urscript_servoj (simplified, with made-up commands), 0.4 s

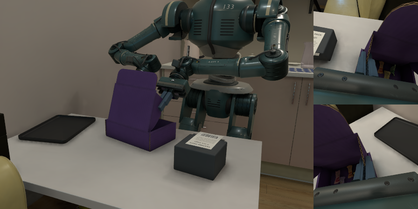R joints 38 52 -72 125 -4 -81 88, 472 -219 136, 81 -16 -57, -20 -98 -2, 3. L joints 60 13 -93 102 5 -84 91, 501 -33 138, 81 -7 -58, -7 -100 2, 3. Torso joints 461. Base. Camera 1249 403 377, -83 -50 -26, -52 86 1
right: servoj([0.6698, 0.9050, -1.2508, 2.1898, -0.0616, -1.4074, 1.5280])
right: rq_move(249)
left: servoj([1.0529, 0.2318, -1.6185, 1.7795, 0.0835, -1.4729, 1.5852])
left: rq_move(249)
set_torso([0.461])
set_base([0.000, 0.000, 0.0000])

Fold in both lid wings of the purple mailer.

right: servoj([0.5103, 0.8607, -1.3762, 2.0979, -0.6123, -1.4030, 1.7531])
right: rq_move(243)
left: servoj([0.9596, 0.2172, -1.8052, 1.7354, -0.3564, -1.5094, 1.8142])
left: rq_move(243)
